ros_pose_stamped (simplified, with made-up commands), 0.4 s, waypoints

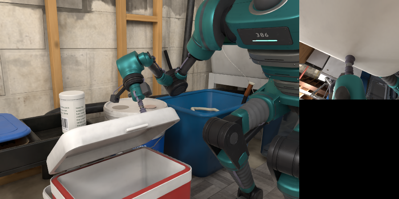R 435 -212 471, 18 67 -72, -79 -35 -51, 0. Camera 856 332 675, -62 -76 -23, -78 63 0
pose: {position: {x: 0.4355, y: -0.2120, z: 0.4714}, orientation: {x: -0.816, y: 0.443, z: 0.088, w: 0.362}}
gripper: {position: 0.0000}

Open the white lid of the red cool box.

pose: {position: {x: 0.4349, y: -0.2768, z: 0.5063}, orientation: {x: -0.745, y: 0.435, z: 0.133, w: 0.489}}
